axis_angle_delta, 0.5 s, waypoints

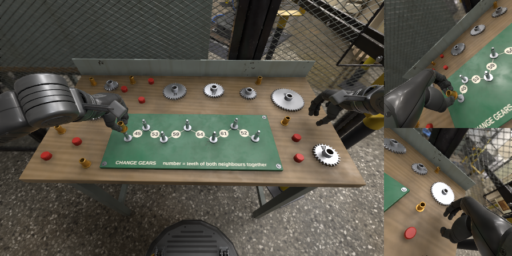R 460 -410 42, -1 0 -100, 100 -2 -1, 26, tips 15 27 124, 24 67 125, 6 67 125, -10 41 66, -21 39 60. L 403 207 80, 0 0 -100, -99 12 0, 10, tips 16 -34 124, 24 -59 125, 6 -58 125, -10 -42 56, -22 -42 51. Base. Head 0 50. Camera 99 -1 481, 59 0 -81, 0 -100 0

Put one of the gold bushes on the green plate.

right position: 1.1 4.8 4.3; rotation: -0.06 -0.04 1.00 5.3; gripper: 2.6; thumb: 0.0 0.1 0.0; index: 0.0 -0.1 0.0; middle: 0.0 0.0 0.0; ring: 0.0 -0.1 0.0; little: 0.0 0.0 0.0
left position: -0.1 0.2 -2.0; rotation: 0.47 -0.88 -0.01 1.0; gripper: 0.0; thumb: 0.1 -1.1 -0.4; index: -0.1 0.5 -0.2; middle: 0.0 0.6 -0.2; ring: 0.0 0.0 0.0; little: 0.0 0.0 0.0
base: 0.0 0.0 0.0
